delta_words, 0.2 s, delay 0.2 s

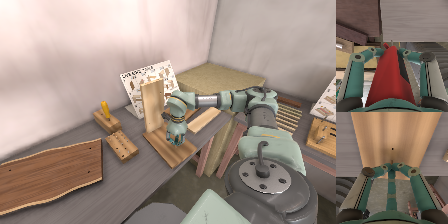R 42 532 445, 0 100 0, 97 0 24, 1, tips 0 -9 147, 8 4 147, -7 4 148. L -560 266 -126, 0 100 0, 28 0 96, 39, tips 0 24 145, 22 -16 146, -29 -12 145. Base. Head -44 38. Camera 1455, 0 61 79, 100 0 0

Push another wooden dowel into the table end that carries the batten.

R right 1 down 16 near 1 close 1t500505497i494497497m507496496 L up 1 close 15t500468480i459523468m544523468 B500500500
